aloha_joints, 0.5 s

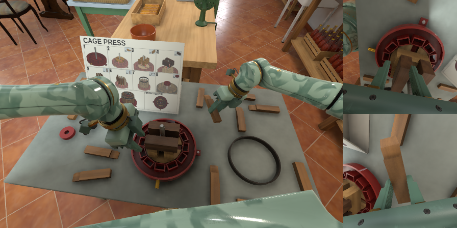R joints 60 52 -73 92 -115 76 2, 479 -238 78, 5 38 -92, 19 -91 -37, 29. L joints 84 36 -97 123 101 -81 9, 343 60 151, -4 -27 -96, 98 -21 2, 40. Torso joints 385. Base. Camera 122 -10 591, 57 -8 -82, -13 -99 0
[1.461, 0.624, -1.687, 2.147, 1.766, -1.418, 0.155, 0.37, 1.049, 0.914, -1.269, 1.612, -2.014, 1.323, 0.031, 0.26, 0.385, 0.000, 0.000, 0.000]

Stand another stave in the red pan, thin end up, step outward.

[1.178, 1.166, -1.642, 2.231, 1.641, -1.048, -0.366, 0.36, 0.622, 1.121, -1.020, 1.887, -1.455, 0.787, -0.715, 0.17, 0.385, 0.000, 0.000, 0.000]
